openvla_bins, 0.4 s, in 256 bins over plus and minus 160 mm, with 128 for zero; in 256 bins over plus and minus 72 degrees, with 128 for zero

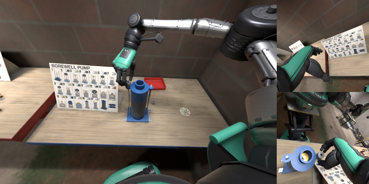R -48 -50 422, -2 70 71, -51 61 -61, 30, tips 15 24 124, 23 68 125, 6 69 125, -10 42 57, -22 41 52. L -364 -77 187, -4 69 72, 34 69 -64, 96, tips 15 12 123, 21 -106 124, 4 -106 125, -13 -107 122, -28 -104 102. Base. Head -20 40. Camera 1307, 4 -69 -72

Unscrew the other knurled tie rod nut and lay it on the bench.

128 129 128 125 187 188 79 128 128 129 129 129 129 129 128 128 128 128 132 127 128 130 128 128 128 128 128 128 255 128 128 128 128 128 128 128 128 128 128 128 128 128 128 128 128 128 128 128 128
